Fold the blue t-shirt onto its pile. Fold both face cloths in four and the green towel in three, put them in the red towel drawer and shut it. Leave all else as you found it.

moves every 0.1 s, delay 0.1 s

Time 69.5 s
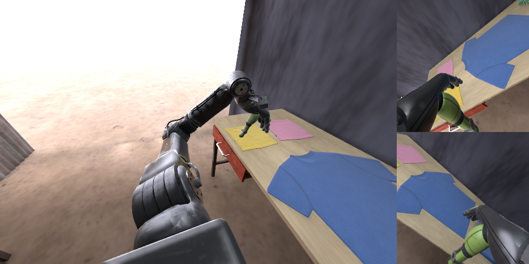C535 R596554260500600500595500531096t515488623i521606624m504606625r487607622l472604602e599539188 L557576361500600501405500468096t515512623i521394624m504394625r487393622l472396602e478578357 E572534

B470532488
B476526490
B482520493
B488513496
B494506498
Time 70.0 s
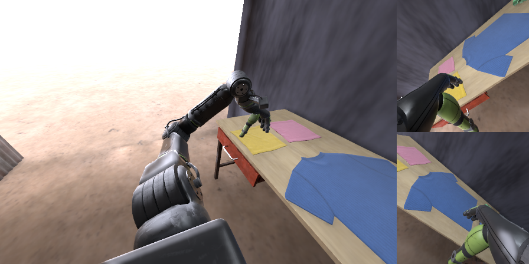C535 R597554260500600500595500531096t515488623i521606624m504606625r487607622l472604602e599539188 L557576360500600501405500468096t515512623i521394624m504394625r487393622l472396602e478578357 E572534

R502500498
hold
hold
hold
hold
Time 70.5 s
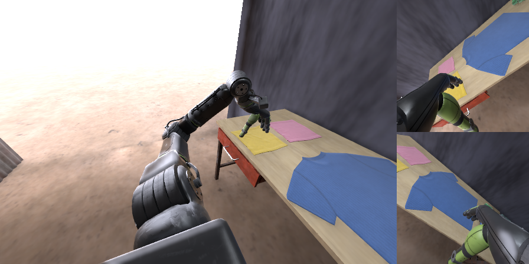C534 R596555260499600500595501531096t515488623i521606624m504606625r487607622l472604602e598539189 L556576361500600501405500468096t515512623i521394624m504394625r487393622l472396602e477579357 E572534

hold
hold
hold
hold
E499500
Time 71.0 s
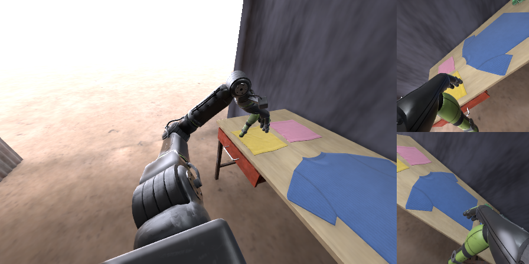C535 R596554260500600500595500531096t515488623i521606624m504606625r487607622l472604602e598539188 L556576361500600501405500468096t515512623i521394624m504394625r487393622l472396602e477579357 E572534

E488501
E465503
E433506
E401508
E374510
